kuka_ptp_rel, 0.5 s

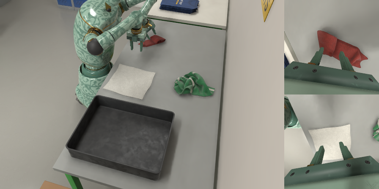R joints 155 56 -102 114 -104 129 -78, 457 -261 201, 0 0 -100, 100 0 0, 49. L joints 137 22 -102 127 -128 121 17, 466 119 71, 33 33 -88, -59 -65 -47, 51. Torso joints 122. Base. Camera 815 -1437 1063, -18 67 -72, 96 27 1

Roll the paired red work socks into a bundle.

R: PTP_REL {A1 0.05, A2 0.13, A3 -0.01, A4 0.07, A5 -0.01, A6 0.03, A7 -0.06}
L: PTP_REL {A1 -7.68, A2 13.73, A3 8.91, A4 -12.67, A5 14.45, A6 -6.07, A7 -9.94}
L: GRIP(56.0)
